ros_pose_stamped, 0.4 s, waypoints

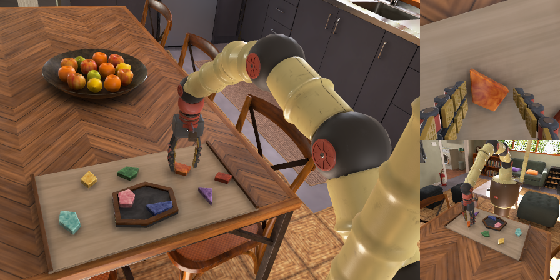R 761 126 47, 0 0 -100, -3 -100 0, 66. Camera -160 404 842, 76 -29 -58, -27 -95 13
pose: {position: {x: 0.7605, y: 0.1264, z: 0.0470}, orientation: {x: -1.000, y: 0.014, z: 0.000, w: 0.001}}
gripper: {position: 0.0660}

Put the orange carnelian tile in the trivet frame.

pose: {position: {x: 0.7611, y: 0.1258, z: 0.0403}, orientation: {x: -1.000, y: 0.010, z: -0.002, w: 0.002}}
gripper: {position: 0.0602}
